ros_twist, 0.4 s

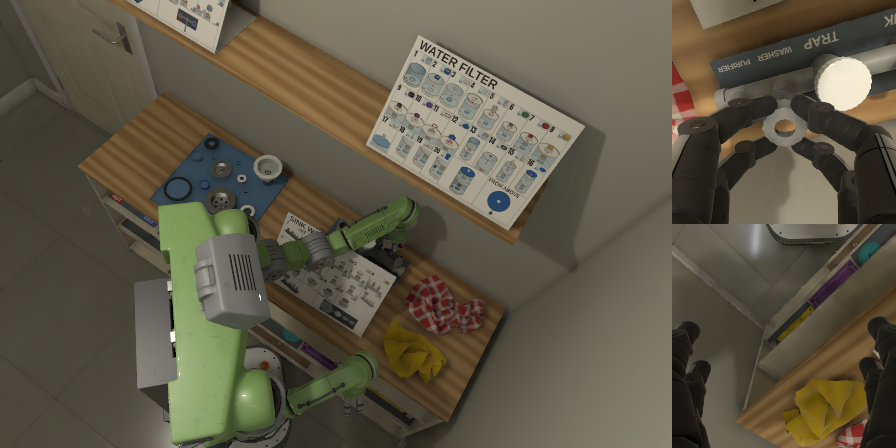R 362 -141 191, 0 0 -100, 0 100 0, 126, tips 18 -74 147, 18 74 147, -18 74 147, -18 -74 147. L 615 322 156, -1 0 -100, -48 88 1, 9, tips 20 12 145, 18 -13 145, -18 -13 145, -18 14 146. Base. Camera 91 -370 1775, 19 43 -88, 97 -20 12

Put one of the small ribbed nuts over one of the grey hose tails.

right_twist: {linear: {x: -0.001, y: 0.000, z: 0.000}, angular: {x: 0.00, y: 0.00, z: 0.00}}
right_gripper: {position: 0.126}
right_thumb: {thumb_x: 0.000, thumb_y: 0.000, thumb_z: 0.000}
right_index: {index_x: 0.000, index_y: 0.000, index_z: 0.000}
right_middle: {middle_x: 0.000, middle_y: 0.000, middle_z: 0.000}
right_ring: {ring_x: 0.000, ring_y: 0.000, ring_z: 0.000}
left_twist: {linear: {x: 0.004, y: -0.002, z: -0.005}, angular: {x: 0.00, y: -0.01, z: -0.01}}
left_gripper: {position: 0.000}
left_thumb: {thumb_x: -0.003, thumb_y: 0.000, thumb_z: 0.001}
left_index: {index_x: 0.000, index_y: 0.000, index_z: 0.000}
left_middle: {middle_x: 0.002, middle_y: 0.000, middle_z: 0.000}
left_ring: {ring_x: 0.000, ring_y: 0.000, ring_z: 0.000}
cmd_vel: {linear: {x: 0.000, y: 0.000}, angular: {z: 0.000}}
